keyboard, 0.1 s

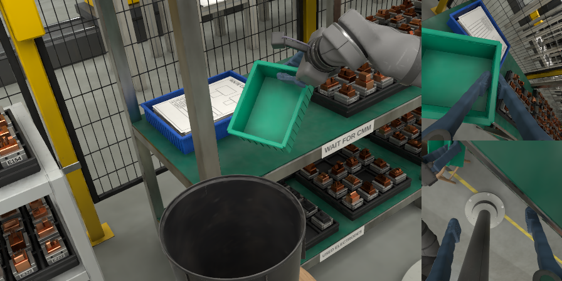R 309 182 932, 0 100 0, 14 0 99, 124. L 116 402 865, -33 54 78, 46 -63 63, 4. Camera 1207, -7 54 84, 99 13 0

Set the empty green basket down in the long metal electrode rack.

L> d1 f15 w11 k2 e1 j3 x4
